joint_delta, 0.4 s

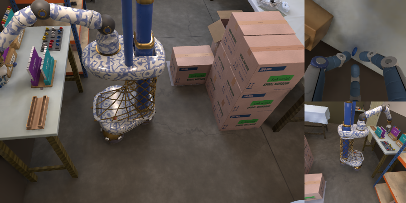R joints -11 59 8 69 -18 35 -69, 709 163 815, 33 2 -94, -10 99 -1, 20, tips 0 -18 147, 15 9 146, -16 9 146. Torso joints 513. Base. Camera -18 1177 1915, -12 -58 -80, -99 12 6

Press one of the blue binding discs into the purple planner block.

R495541495455500504508499t500500500i500501500m499500500 B500500500
